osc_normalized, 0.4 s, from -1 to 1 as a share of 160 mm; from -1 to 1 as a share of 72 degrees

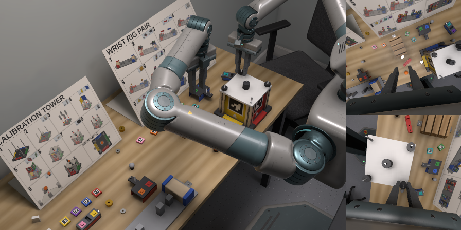R 519 -184 160, 0 0 -100, 100 4 0, 24. L 541 101 258, 0 0 -100, -24 -97 0, 34. Base. Camera -118 1027 1275, 45 -54 -71, -78 -62 -3

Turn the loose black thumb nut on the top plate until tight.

[-0.001, 0.001, 0.001, -0.002, 0.003, 0.618, 0.47, 0.000, 0.000, 0.000, 0.000, 0.000, 0.000, 0.47, 0.000, 0.000, 0.000]
